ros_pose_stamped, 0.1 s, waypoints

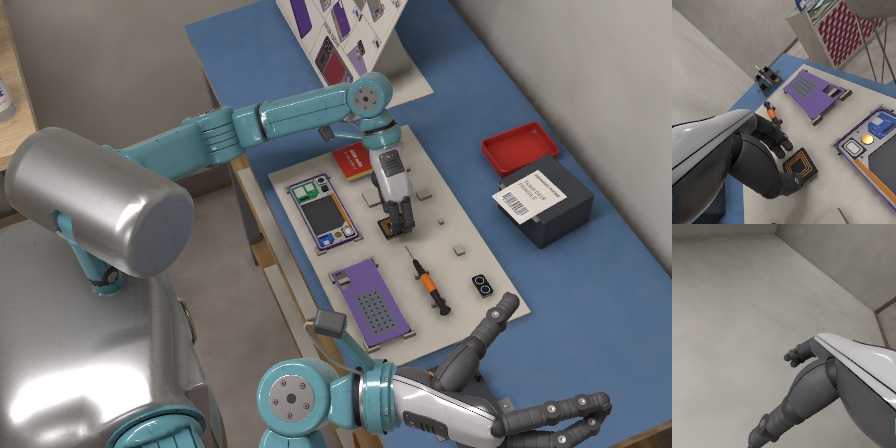R 439 -427 600, 98 15 15, 15 -99 -4, 96, tips 15 -12 123, 21 106 124, 4 106 125. L 550 195 42, 0 0 -100, 0 100 0, 33, tips 15 -23 124, 24 -71 125, 6 -71 125. Base. Camera 171 -765 1305, 17 61 -78, 92 -38 -9
right_pose: {position: {x: 0.4392, y: -0.4266, z: 0.6001}, orientation: {x: -0.652, y: -0.034, z: -0.754, w: 0.073}}
right_gripper: {position: 0.0960}
right_thumb: {thumb_x: 0.0150, thumb_y: -0.0120, thumb_z: 0.1231}
right_index: {index_x: 0.0212, index_y: 0.1056, index_z: 0.1243}
right_middle: {middle_x: 0.0040, middle_y: 0.1063, middle_z: 0.1253}
left_pose: {position: {x: 0.5499, y: 0.1950, z: 0.0423}, orientation: {x: 0.000, y: -1.000, z: 0.000, w: 0.000}}
left_gripper: {position: 0.0326}
left_thumb: {thumb_x: 0.0149, thumb_y: -0.0234, thumb_z: 0.1240}
left_index: {index_x: 0.0239, index_y: -0.0712, index_z: 0.1251}
left_middle: {middle_x: 0.0063, middle_y: -0.0707, middle_z: 0.1250}
base: {forward: 0.0000, left: 0.0000, turn_left: 0.000}

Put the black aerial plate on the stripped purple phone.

right_pose: {position: {x: 0.4393, y: -0.4266, z: 0.6001}, orientation: {x: -0.652, y: -0.034, z: -0.754, w: 0.073}}
left_pose: {position: {x: 0.5499, y: 0.1950, z: 0.0343}, orientation: {x: 0.003, y: -1.000, z: 0.000, w: 0.007}}
left_gripper: {position: 0.0342}
left_thumb: {thumb_x: 0.0154, thumb_y: -0.0221, thumb_z: 0.1240}
left_index: {index_x: 0.0239, index_y: -0.0721, index_z: 0.1253}
left_middle: {middle_x: 0.0063, middle_y: -0.0713, middle_z: 0.1252}
base: {forward: 0.0000, left: 0.0007, turn_left: 0.000}
